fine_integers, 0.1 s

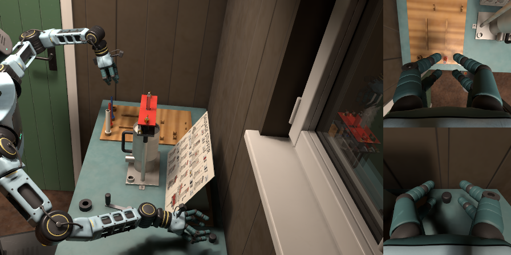R 713 -424 850, 93 -28 -24, -29 -96 1, 44, tips 19 -30 131, 19 30 131, -19 30 131, -19 -30 131. L 507 321 1066, 33 -9 -94, -26 -97 0, 20, tips 19 18 131, 19 -18 131, -19 -18 131, -19 18 131. Base. Camera 263 -1161 1870, 34 75 -57, 94 -33 13
71270,-42352,84985,23167,-3344,18092,4386,1857,-2987,13115,1857,3019,13109,-1857,3013,13129,-1857,-3019,13083,50660,32074,106644,30240,-3995,5311,2014,1858,1830,13080,1857,-1804,13092,-1857,-1810,13129,-1857,1811,13092,0,0,0

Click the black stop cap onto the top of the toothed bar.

72127,-42551,84405,23159,-3348,18100,4437,1857,-3049,13098,1857,3020,13103,-1857,2958,13117,-1857,-3021,13078,50658,32083,106644,30231,-3991,5319,2057,1783,1790,13079,1857,-1766,13107,-1857,-1898,13049,-1857,1809,13059,5,-4,4
